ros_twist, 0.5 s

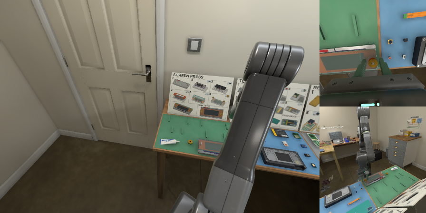R 542 -2 45, 0 0 -100, 41 -91 0, 39. Base. Camera -99 51 726, 63 46 -63, 59 -81 0

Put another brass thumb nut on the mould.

twist: {linear: {x: -0.002, y: 0.004, z: 0.032}, angular: {x: 0.00, y: 0.00, z: 0.07}}
gripper: {position: 0.039}
cmd_vel: {linear: {x: 0.000, y: 0.000}, angular: {z: 0.000}}
